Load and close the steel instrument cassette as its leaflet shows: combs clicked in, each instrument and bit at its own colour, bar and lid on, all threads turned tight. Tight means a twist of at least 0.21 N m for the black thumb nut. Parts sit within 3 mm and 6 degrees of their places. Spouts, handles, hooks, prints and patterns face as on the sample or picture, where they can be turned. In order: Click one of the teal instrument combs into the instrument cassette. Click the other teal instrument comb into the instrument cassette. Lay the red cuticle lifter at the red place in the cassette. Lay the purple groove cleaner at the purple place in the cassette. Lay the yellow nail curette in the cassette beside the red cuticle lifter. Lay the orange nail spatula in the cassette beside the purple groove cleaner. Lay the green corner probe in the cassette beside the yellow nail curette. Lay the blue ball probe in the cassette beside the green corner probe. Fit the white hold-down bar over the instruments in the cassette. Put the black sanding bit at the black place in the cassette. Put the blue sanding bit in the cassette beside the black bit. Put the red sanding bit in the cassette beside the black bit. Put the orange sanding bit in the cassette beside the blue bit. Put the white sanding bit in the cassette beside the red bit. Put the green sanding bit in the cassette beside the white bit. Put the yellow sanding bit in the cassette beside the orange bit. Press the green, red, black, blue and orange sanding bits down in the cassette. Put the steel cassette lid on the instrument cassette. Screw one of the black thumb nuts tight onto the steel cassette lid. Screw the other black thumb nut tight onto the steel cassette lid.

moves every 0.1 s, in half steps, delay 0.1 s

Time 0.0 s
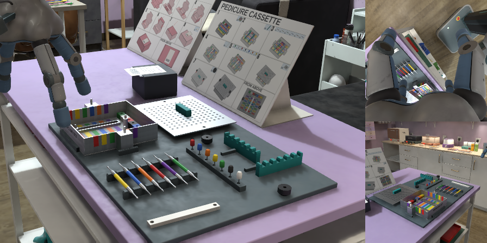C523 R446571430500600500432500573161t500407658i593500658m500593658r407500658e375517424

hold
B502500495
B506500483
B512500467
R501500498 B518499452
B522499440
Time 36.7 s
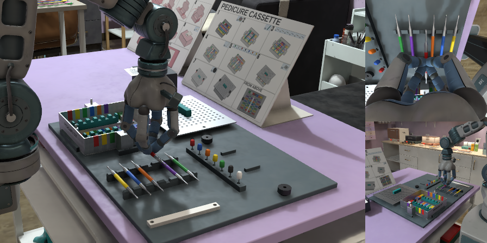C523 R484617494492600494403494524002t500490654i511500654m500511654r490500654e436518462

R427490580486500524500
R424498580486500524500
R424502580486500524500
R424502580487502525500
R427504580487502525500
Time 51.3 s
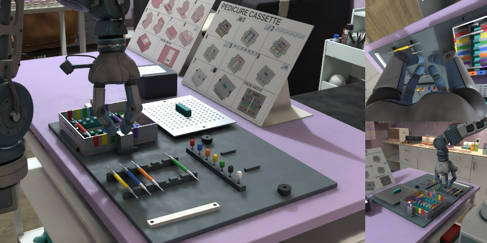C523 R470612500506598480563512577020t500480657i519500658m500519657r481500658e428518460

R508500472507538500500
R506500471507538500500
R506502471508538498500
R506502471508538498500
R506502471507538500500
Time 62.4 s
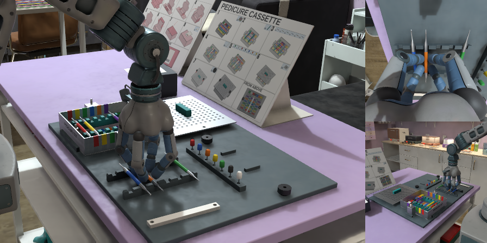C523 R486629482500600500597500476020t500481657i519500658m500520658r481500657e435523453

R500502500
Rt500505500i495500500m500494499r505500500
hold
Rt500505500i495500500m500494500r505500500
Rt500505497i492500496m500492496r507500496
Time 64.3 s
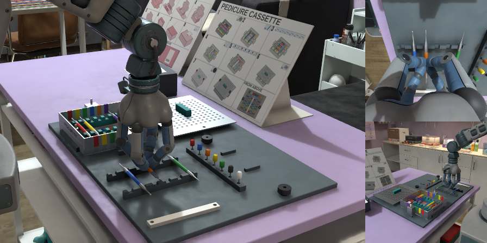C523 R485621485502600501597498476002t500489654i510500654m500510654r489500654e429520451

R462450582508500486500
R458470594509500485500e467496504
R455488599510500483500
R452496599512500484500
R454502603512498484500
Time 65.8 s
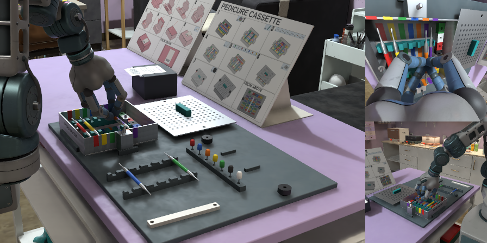C523 R460622542535592521592471473002t500489654i510500654m500510654r489500654e427519473

hold
R500500500
hold
hold
R500508500
R500516500500498500500
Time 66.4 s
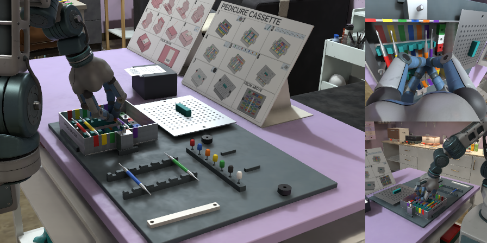C523 R460623542535591521592471473002t500489654i510500654m500510654r489500654e427519473

R500516500
R499510502m500472479
R498506499t500512493i479500486m500479486r521500486
Rt500501499i495500497m500495497r505500497
Rt500493503i507500503m500507503r493500503
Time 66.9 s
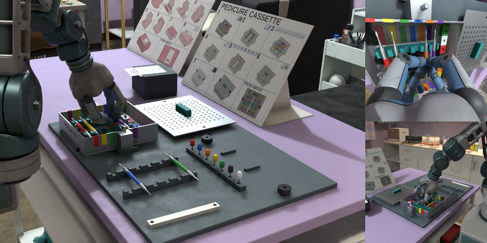C523 R460625542535591521592471474003t500489654i511500654m500511654r489500654e427520475

Rt500491503i509500503m500509503r491500503
Rt500491503i509500503r490500503
Rt500496501r494500502
Rt500500501i502500501r499500501
Rt500501500r501500500
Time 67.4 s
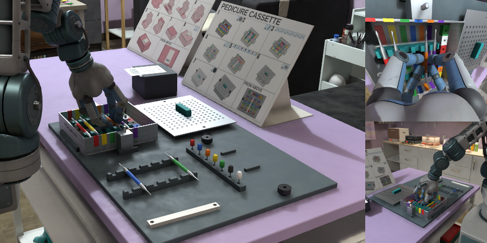C523 R460625542535591521592471474020t500480658i519500657m500519657r479500658e427520475

hold
hold
R498490499
R496478495
R505460484496500502500
R522446471495500504500
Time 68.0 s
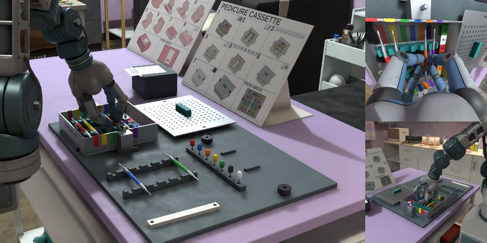C523 R459622541535591521592471474020t500481658i519500658m500519657r480500658e427519471

R547448453494500510500
R564460436493502515500
R574478423490502517500
R576490420490500517500
R578498421490500517500
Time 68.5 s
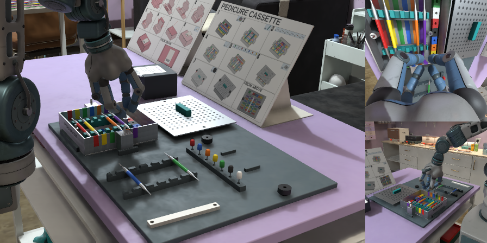C523 R474612526524596514595480475020t500481658i519500658m500519657r480500658e428517459

R578500421490500517500
R578502421490502517500
R578506421490502517500
R572518427489500514500
R564530436490500513500
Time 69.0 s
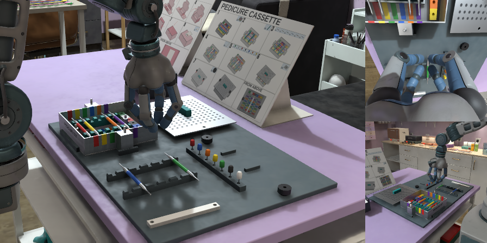C523 R494613504508600506597493476020t500481658i519500658m500519657r480500658e438520461

R549538450492502509500
R536540463493502508500
R522534476e528520503
R513526487499500502500
R505516491
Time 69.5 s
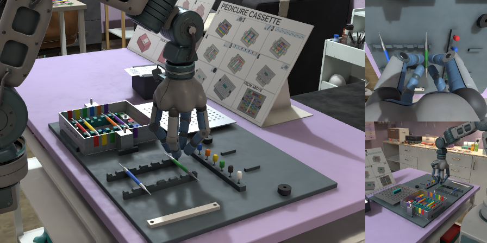C523 R504622494500600500597500476020t500481658i519500658m500519657r480500658e448524462

R504510498500500500500
hold
hold
hold
hold
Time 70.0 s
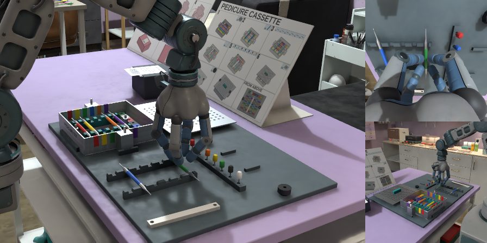C523 R504624493500600500597500476020t500481658i519500658m500519657r480500658e448525462

R500508500
R500516500
R499522502
R499520502
R500516500
R500510500
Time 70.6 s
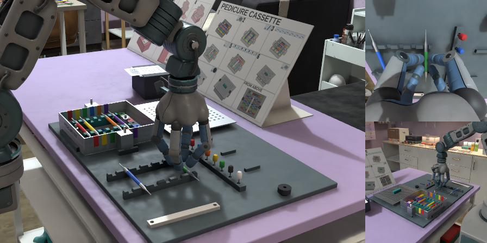C523 R504628493500600500597500476020t500481658i519500658m500519657r480500658e450526464

hold
R500502500
R500500500t500505500i494500500m500496500r505500500
hold
Rt500505500i494500500m500495500r505500500
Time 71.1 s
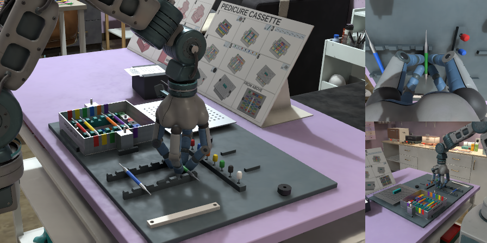C523 R504629493500600500597500476015t500483658i517500658m500517658r483500658e450526464

Rt500505498i492500496m500493497r507500497
Rt500514491i478500486m500479487r521500487
Rt500522485i466500475m500468477r533500476
Rt500523485i465500473m500468476r534500475
Rt500517489i472500479m500474481r527500480
Rt500518489i471500479m500473480r528500479
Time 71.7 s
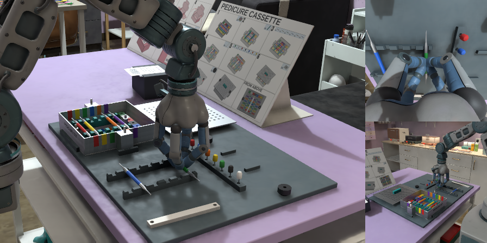C523 R504629493500600500597500476002t500489654i510500655m500511654r489500655e450526463

Rt500518488i470500477m500472479r529500478
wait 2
R500494500
R499480502
R489456510499500502500
R475440522497500505500
R455438543494500510500
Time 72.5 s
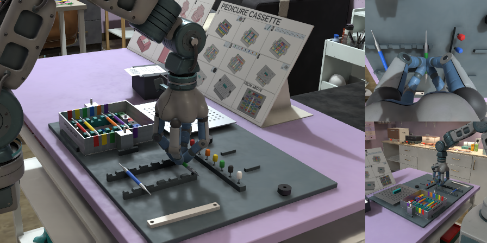C523 R503623494499600500597501476002t500489654i510500655m500511654r489500655e447524463

R436448560490500513500
R425466571488500516500
R418484574489500519500
R418496574489500519500
R417502576490500517500
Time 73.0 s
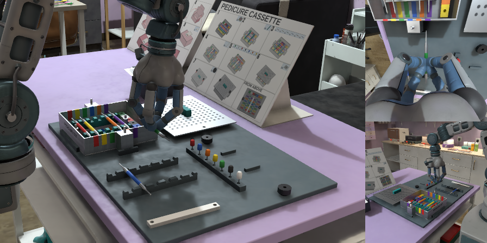C523 R484613511487599491596511475002t500489654i510500655m500511654r489500655e444522472

R416502578490500517500
R417504576490500520500
R422512572490500520500e525516564
R430520566492500516500
R443528552493500515500
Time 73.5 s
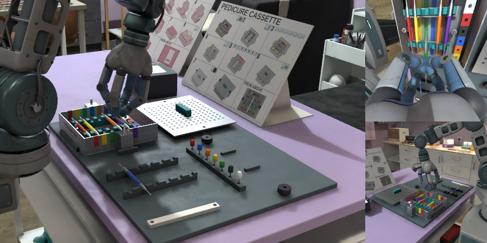C523 R463614530473594482594522474002t500489654i510500655m500511654r489500655e448524488

R455534540496502511500
R470532526498502508500
R482524515500500504500
R493516508
R498510503
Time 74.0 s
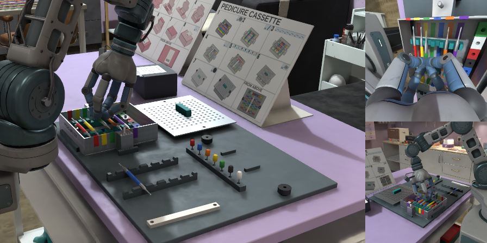C523 R454621538466592479592528473002t500489654i510500655m500511654r489500655e451527497

R499504502
hold
hold
R499508502
R499514502501498503500
R499516502
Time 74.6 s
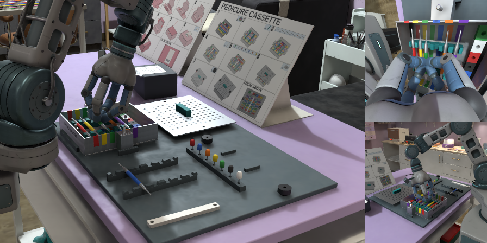C523 R453623538466591479592528473002t500489654i510500655m500511654r489500655e451528498

R500510500
R498506499t500512492i478500485m500480486r521500485
R500502500t500501499i495500496m500495497r505500496
Rt500493503i507500502m500507503r493500502
Rt500491503i509500503m500509503r491500503
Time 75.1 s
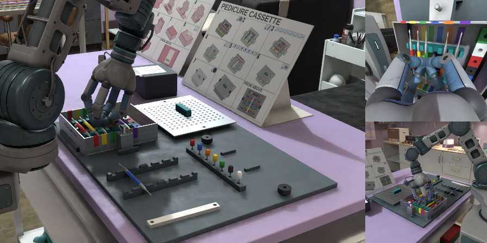C523 R453625539465591479592529474004t500488654i511500655m500511654r489500654e452528498

Rt500491504i509500503r491500504
Rt500496502i505500502
Rt500499501r499500501
Rt500499500
hold
hold
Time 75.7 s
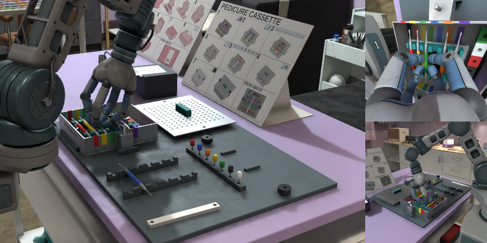C523 R453625539465591479592529474020t500480658i520500658m500519657r481500658e452528498

R502490501
R507478500501500498500
R513462487502500497500t500501500
R517450468503500495500
R524454440506500490500
R534466416508500486500
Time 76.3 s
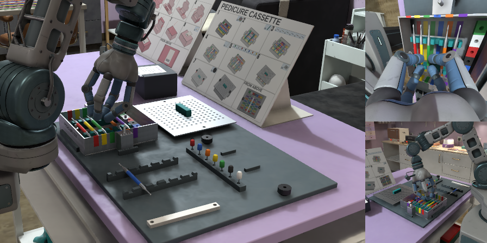C523 R456617534468593481593527474020t500481658i520500658m500519657r481500658e448524488

R541480401509502485500
R542492399509502482500
R542498399509500482500
R540498398509500482500
R540500398509500482500
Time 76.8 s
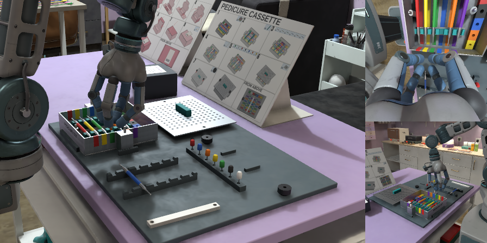C523 R467613509482598490596515475020t500481658i520500658m500520657r481500658e436519464

R541504401509500482500
R538514406508500484500
R534526416507500485500
R527534435504500489500
R521534454505500491500
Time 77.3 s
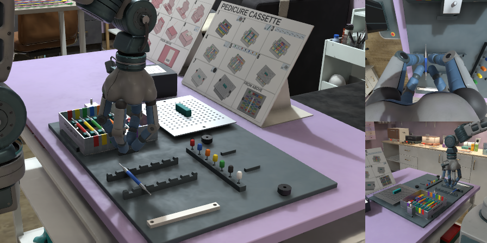C523 R478617484496600498597503476020t500481658i520500658m500520657r481500658e427517451

R513530471503500495500
R506524483502500497500
R502516492
R502508497
R501504498
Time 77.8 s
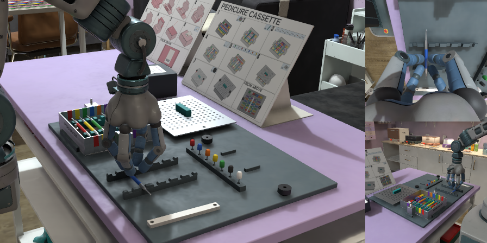C523 R480624479499600500597501476020t500481658i520500658m500520657r481500658e428518451

hold
R500500500
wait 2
R500508500
R498516499
R498522499
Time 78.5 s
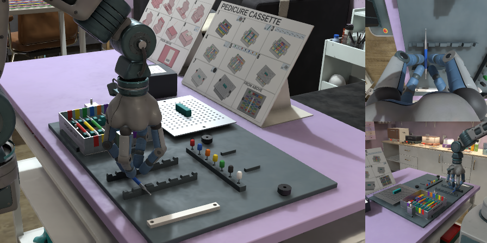C523 R480625478499600500597501476020t500481658i520500658m500520657r481500658e429518451

R500522500e509506501
R502516501e507506500
R500510500e503504499
R500504500501500498500
hold
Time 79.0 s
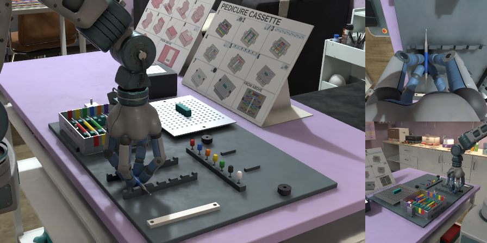C523 R480629478500600500597500476020t500481658i520500658m500520657r481500658e431519451

hold
Rt500505500i494500500m500496501r506500500
Rm500496501
Rt500506500i494500500m500495500r506500500
Rt500505497i491500496m500492496r508500496
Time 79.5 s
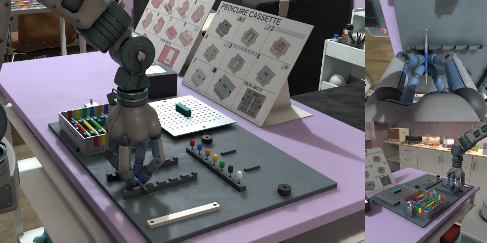C523 R480629478500600500597500476015t500484658i517500659m500518659r484500659e431519451

Rt500514491i477500486m500478486r522500486
Rt500522485i465500475m500466476r534500475
Rt500522485i463500472m500466474r535500473
Rt500518488i471500478m500472479r529500478
Rr530500477
